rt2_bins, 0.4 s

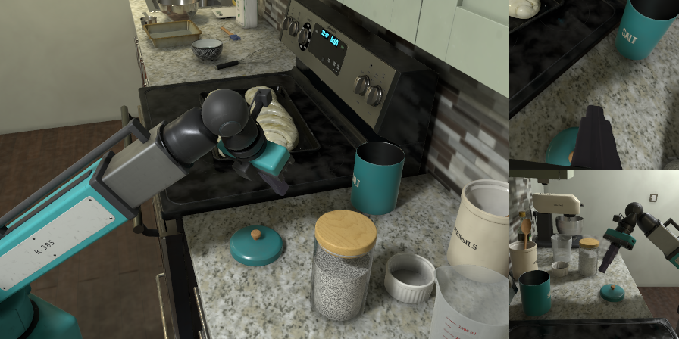R 439 -467 134, 55 -10 -83, -18 -98 0, 0. Camera -275 -816 685, 73 42 -54, 49 -87 -1

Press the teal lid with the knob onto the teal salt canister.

0 99 145 100 128 128 123 164
